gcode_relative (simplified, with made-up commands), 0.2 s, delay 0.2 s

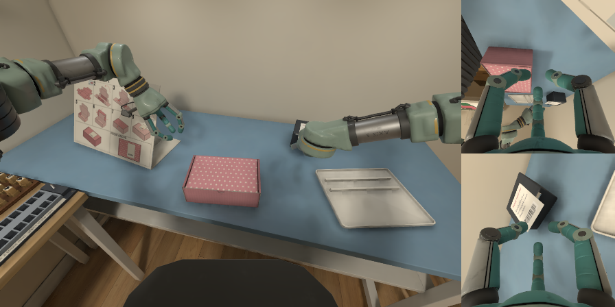R 639 -277 101, 73 -29 -62, -58 23 -79, 40, tips 0 -28 147, 24 14 147, -24 14 147. L 621 185 159, 0 -42 -91, 87 45 -21, 29, tips 0 23 147, 20 -11 146, -20 -12 146. Base. Head 0 41. Camera 110 0 518, 75 0 -66, 0 -100 0

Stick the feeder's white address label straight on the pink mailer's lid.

T1 G91 G1 X15.7 Y-5.9 Z-5.5 A0.0 B0.0 C0.0 S39.8
T2 G91 G1 X0.0 Y0.0 Z0.0 A0.0 B0.0 C0.0 S29.6
